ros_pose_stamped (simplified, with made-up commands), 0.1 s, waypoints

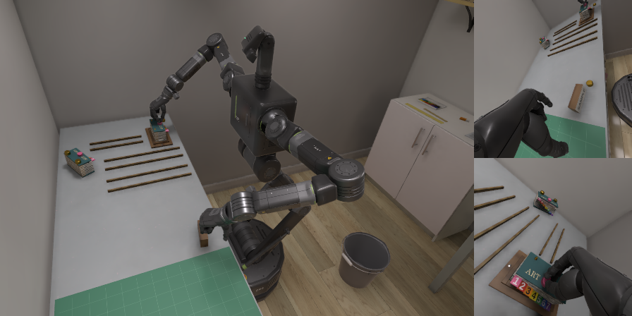R 342 -479 931, -1 1 -100, 100 -1 -1, 0, tips 15 37 124, 24 51 126, 6 52 126, -10 40 66, -21 39 59. L 327 377 967, 0 0 -100, -64 77 0, 52, tips 15 -1 124, 15 -93 125, 6 -44 74, -9 -40 66, -21 -39 60. Base. Camera 567 1019 1811, -34 -72 -61, -92 39 6
right_pose: {position: {x: 0.3418, y: -0.4785, z: 0.9308}, orientation: {x: -0.710, y: -0.704, z: 0.001, w: 0.005}}
right_gripper: {position: 0.0000}
right_thumb: {thumb_x: 0.0154, thumb_y: 0.0368, thumb_z: 0.1243}
right_index: {index_x: 0.0244, index_y: 0.0509, index_z: 0.1259}
right_middle: {middle_x: 0.0062, middle_y: 0.0516, middle_z: 0.1257}
right_ring: {ring_x: -0.0097, ring_y: 0.0400, ring_z: 0.0661}
right_little: {little_x: -0.0214, little_y: 0.0390, little_z: 0.0593}
left_pose: {position: {x: 0.3268, y: 0.3771, z: 0.9674}, orientation: {x: -0.342, y: 0.940, z: 0.001, w: 0.001}}
left_gripper: {position: 0.0522}
left_thumb: {thumb_x: 0.0147, thumb_y: -0.0009, thumb_z: 0.1243}
left_index: {index_x: 0.0146, index_y: -0.0926, index_z: 0.1251}
left_middle: {middle_x: 0.0064, middle_y: -0.0436, middle_z: 0.0738}
left_ring: {ring_x: -0.0095, ring_y: -0.0404, ring_z: 0.0661}
left_little: {little_x: -0.0213, little_y: -0.0393, little_z: 0.0597}
base: {forward: 0.0000, left: 0.0000, turn_left: 0.000}

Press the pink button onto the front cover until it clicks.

right_pose: {position: {x: 0.3418, y: -0.4786, z: 0.9295}, orientation: {x: -0.710, y: -0.705, z: 0.001, w: -0.001}}
right_thumb: {thumb_x: 0.0155, thumb_y: 0.0420, thumb_z: 0.1243}
right_index: {index_x: 0.0242, index_y: 0.0500, index_z: 0.1257}
right_middle: {middle_x: 0.0062, middle_y: 0.0506, middle_z: 0.1256}
right_ring: {ring_x: -0.0098, ring_y: 0.0400, ring_z: 0.0662}
right_little: {little_x: -0.0211, little_y: 0.0392, little_z: 0.0587}
left_pose: {position: {x: 0.3264, y: 0.3774, z: 0.9674}, orientation: {x: -0.336, y: 0.942, z: -0.001, w: -0.001}}
left_gripper: {position: 0.0525}
left_thumb: {thumb_x: 0.0150, thumb_y: -0.0004, thumb_z: 0.1244}
left_middle: {middle_x: 0.0064, middle_y: -0.0436, middle_z: 0.0739}
left_ring: {ring_x: -0.0095, ring_y: -0.0404, ring_z: 0.0662}
left_little: {little_x: -0.0211, little_y: -0.0393, little_z: 0.0598}
